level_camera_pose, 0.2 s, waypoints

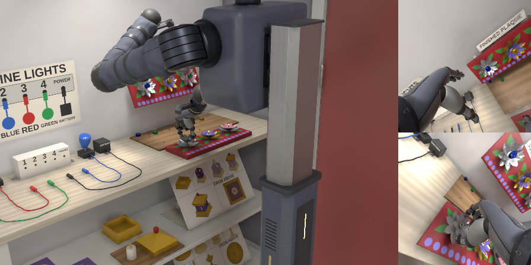R -63 625 1645, 9 99 11, -68 -2 73, 30, tips 15 15 124, 15 77 125, 6 44 70, -10 40 63, -21 39 57. L -231 369 1681, 0 100 0, 69 0 -73, 96, tips 15 12 123, 21 -106 124, 4 -106 125, -13 -107 122, -28 -104 102. Base. Camera 683, -1 35 94, 100 2 0
R484656661509599511432498573030t500500500i500500500m500500500r500500500l500500500 L442592670500600500569500427096t500500500i500500500m500500500r500500500l500500500 B500500500

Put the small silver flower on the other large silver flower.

R484658661509599511432498573016t500503500i500497500l500501501
